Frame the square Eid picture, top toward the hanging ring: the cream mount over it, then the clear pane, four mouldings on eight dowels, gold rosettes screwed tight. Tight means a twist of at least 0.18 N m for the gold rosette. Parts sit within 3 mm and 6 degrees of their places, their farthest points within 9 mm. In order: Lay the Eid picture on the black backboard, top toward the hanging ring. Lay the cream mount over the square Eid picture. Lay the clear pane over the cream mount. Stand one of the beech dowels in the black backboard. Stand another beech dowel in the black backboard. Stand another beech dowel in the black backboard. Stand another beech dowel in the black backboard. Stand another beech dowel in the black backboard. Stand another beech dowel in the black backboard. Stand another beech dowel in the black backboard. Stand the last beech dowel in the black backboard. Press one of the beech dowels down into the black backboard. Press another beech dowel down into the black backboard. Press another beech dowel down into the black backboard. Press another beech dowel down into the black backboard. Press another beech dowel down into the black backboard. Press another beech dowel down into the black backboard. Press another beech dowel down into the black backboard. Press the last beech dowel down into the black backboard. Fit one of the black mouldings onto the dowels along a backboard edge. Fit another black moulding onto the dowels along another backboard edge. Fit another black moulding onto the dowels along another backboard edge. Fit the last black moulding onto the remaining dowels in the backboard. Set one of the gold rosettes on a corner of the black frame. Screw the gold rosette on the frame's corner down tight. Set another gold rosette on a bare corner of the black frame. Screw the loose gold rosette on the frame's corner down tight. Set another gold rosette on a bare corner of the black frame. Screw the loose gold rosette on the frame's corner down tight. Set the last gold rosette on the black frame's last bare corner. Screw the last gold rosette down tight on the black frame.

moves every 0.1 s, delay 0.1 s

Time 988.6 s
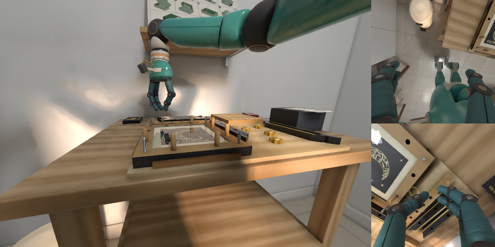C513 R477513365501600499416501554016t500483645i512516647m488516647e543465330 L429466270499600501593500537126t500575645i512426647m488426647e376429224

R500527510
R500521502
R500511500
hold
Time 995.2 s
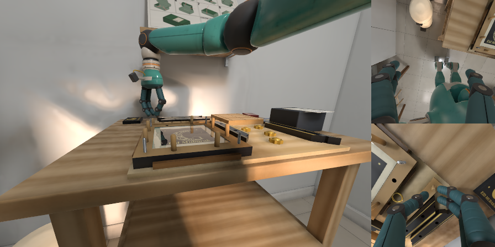C513 R469520367500600500416500554016t500483646i512516647m488515646e531467327 L429466270499600501593500537126t500575645i512426647m488426647e376429224

R500510500
hold
hold
hold
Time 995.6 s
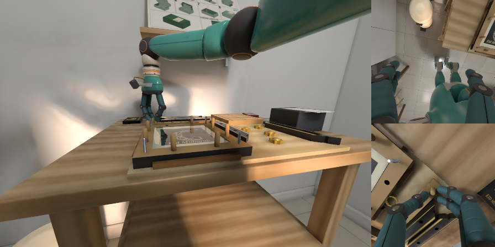C513 R469523367500600500416500554016t500483646i512516647m488515646e532470328 L429466270499600501593500537126t500575645i512426647m488426647e376429224

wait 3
R500501501t500506500i500495500m500496501
R501502501
Rt500506500i500495500m500496500
Rt500506500i500495500m500494500
Rt500506500i500495500m500494500
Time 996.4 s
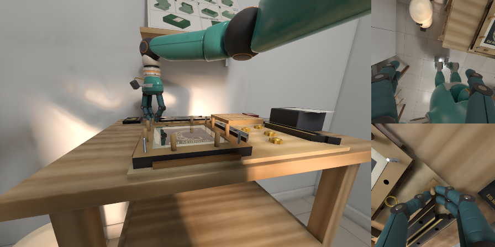C513 R469524368500600500416500554006t500488646i512512647m488512647e532470328 L429466270499600501593500537126t500575645i512426647m488426647e376429224

Rt500500499i500499500
Rt500503499i500497499m500499499
Rt500506497i500494497m500498498
Rt500508497m500498498
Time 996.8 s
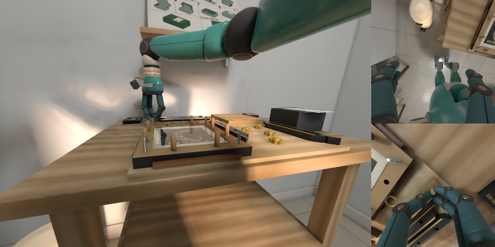C513 R469524368500600500416500554002t500490646i512511648m488507647e532470328 L429466270499600501593500537126t500575645i512426647m488426647e376429224

hold
R500499500t500505498i500493498
R500492500i500492497m500499500
R500482500
